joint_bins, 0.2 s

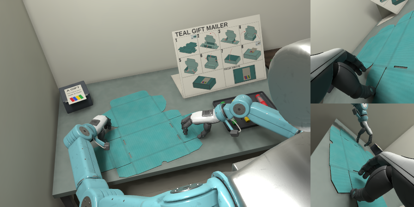R joints 41 10 -46 80 53 -47 -26, 525 52 874, 15 27 -95, 45 84 31, 40, tips 16 20 124, 21 74 125, 4 75 125. L joints 41 35 -16 57 74 -46 -48, 638 376 875, 28 -13 -95, -86 40 -31, 43, tips 17 -16 125, 21 -74 125, 4 -74 125. Torso joints 342. Base. Camera -122 323 1666, 73 -15 -67, -27 -96 -7

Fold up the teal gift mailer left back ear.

105 138 130 168 96 122 161 110 127 128 128 128 128 128 128 128 128 114 133 130 150 132 123 131 118 127 127 128 128 128 128 128 128 128 128 128 128 128
